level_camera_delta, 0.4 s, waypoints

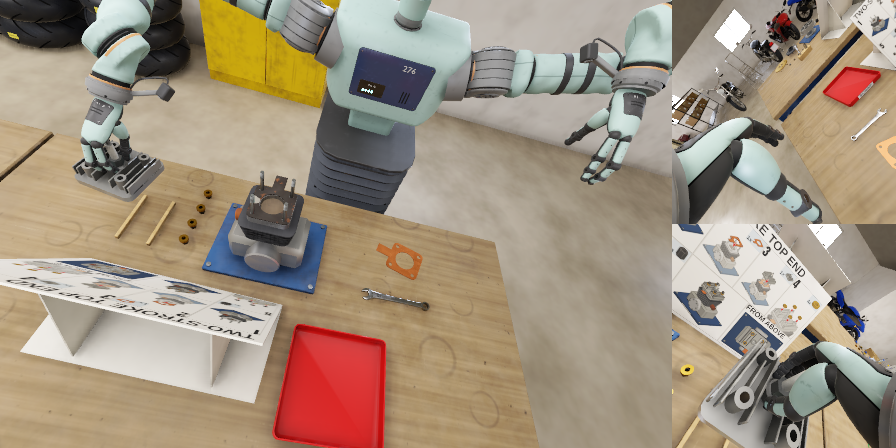R -326 471 430, 0 100 0, -37 0 -93, 21, tips 13 21 105, 21 54 105, 6 56 105. L 499 268 409, 0 100 0, 15 0 99, 81, tips 13 10 103, 18 -89 104, 3 -90 105. Base. Camera 665, 17 79 59, 98 -20 0

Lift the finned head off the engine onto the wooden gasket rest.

R497594501500506500485t502527490i498487496m499486494 L501500500500500500500 B500500500
